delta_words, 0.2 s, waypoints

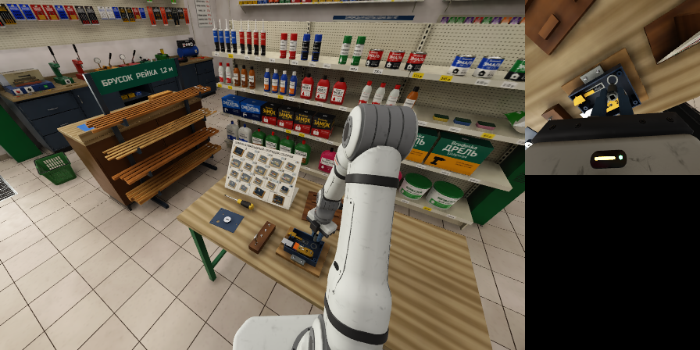R 229 717 461, 0 100 -1, 56 -1 -83, 19. Base. Camera 824, 0 64 77, 100 0 0

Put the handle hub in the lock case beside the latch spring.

R down 9 tipaway 0 close 18 B500500500
